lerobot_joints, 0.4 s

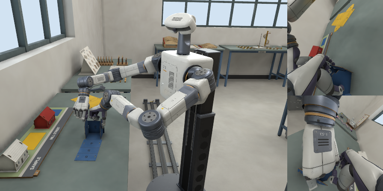R joints 62 39 -64 91 84 -61 -25, 585 -104 99, 3 4 -100, 39 92 5, 4, tips 17 33 105, 18 61 108, 6 43 74, -10 40 66, -21 39 60. L joints 66 17 -80 98 51 -60 8, 514 -96 71, 20 6 -98, -34 94 -1, 47, tips 16 -5 123, 15 -89 124, 6 -44 74, -10 -40 66, -21 -39 60. Torso joints 691. Base. Camera 721 1020 673, -37 -86 -36, -92 39 2
{"right_j1.pos": 62.5, "right_j2.pos": 39.2, "right_j3.pos": -63.9, "right_j4.pos": 90.7, "right_j5.pos": 84.2, "right_j6.pos": -60.9, "right_j7.pos": -24.8, "right_grip.pos": 5, "right_thumb_x.pos": 17.5, "right_thumb_y.pos": 32.9, "right_thumb_z.pos": 105.0, "right_index_x.pos": 17.9, "right_index_y.pos": 61.2, "right_index_z.pos": 107.7, "right_middle_x.pos": 6.3, "right_middle_y.pos": 43.3, "right_middle_z.pos": 74.3, "right_ring_x.pos": -10.0, "right_ring_y.pos": 40.0, "right_ring_z.pos": 66.2, "right_little_x.pos": -21.5, "right_little_y.pos": 39.2, "right_little_z.pos": 59.7, "left_j1.pos": 65.9, "left_j2.pos": 16.7, "left_j3.pos": -80.2, "left_j4.pos": 98.1, "left_j5.pos": 50.8, "left_j6.pos": -59.8, "left_j7.pos": 7.8, "left_grip.pos": 49, "left_thumb_x.pos": 15.7, "left_thumb_y.pos": -4.6, "left_thumb_z.pos": 123.0, "left_index_x.pos": 14.9, "left_index_y.pos": -89.2, "left_index_z.pos": 124.0, "left_middle_x.pos": 6.3, "left_middle_y.pos": -43.8, "left_middle_z.pos": 74.3, "left_ring_x.pos": -9.9, "left_ring_y.pos": -40.2, "left_ring_z.pos": 66.1, "left_little_x.pos": -21.0, "left_little_y.pos": -39.2, "left_little_z.pos": 59.8, "t1.pos": 691.3, "forward.pos": 0.0, "left.pos": 0.0, "turn_left.pos": 0.0}

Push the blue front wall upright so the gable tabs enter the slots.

{"right_j1.pos": 61.7, "right_j2.pos": 38.8, "right_j3.pos": -64.4, "right_j4.pos": 89.9, "right_j5.pos": 84.0, "right_j6.pos": -60.5, "right_j7.pos": -25.5, "right_grip.pos": 4, "right_thumb_x.pos": 17.5, "right_thumb_y.pos": 32.9, "right_thumb_z.pos": 108.0, "right_index_x.pos": 17.0, "right_index_y.pos": 60.2, "right_index_z.pos": 108.7, "right_middle_x.pos": 6.3, "right_middle_y.pos": 43.3, "right_middle_z.pos": 74.4, "right_ring_x.pos": -10.0, "right_ring_y.pos": 40.2, "right_ring_z.pos": 66.8, "right_little_x.pos": -20.4, "right_little_y.pos": 39.2, "right_little_z.pos": 59.5, "left_j1.pos": 65.9, "left_j2.pos": 17.1, "left_j3.pos": -80.1, "left_j4.pos": 97.7, "left_j5.pos": 51.4, "left_j6.pos": -59.5, "left_j7.pos": 7.0, "left_grip.pos": 49, "left_thumb_x.pos": 15.5, "left_thumb_y.pos": -4.5, "left_thumb_z.pos": 123.0, "left_index_x.pos": 14.8, "left_index_y.pos": -89.7, "left_index_z.pos": 124.1, "left_middle_x.pos": 6.3, "left_middle_y.pos": -43.8, "left_middle_z.pos": 73.7, "left_ring_x.pos": -9.9, "left_ring_y.pos": -40.2, "left_ring_z.pos": 66.0, "left_little_x.pos": -21.6, "left_little_y.pos": -38.9, "left_little_z.pos": 59.1, "t1.pos": 690.6, "forward.pos": 0.1, "left.pos": 0.1, "turn_left.pos": 0.0}
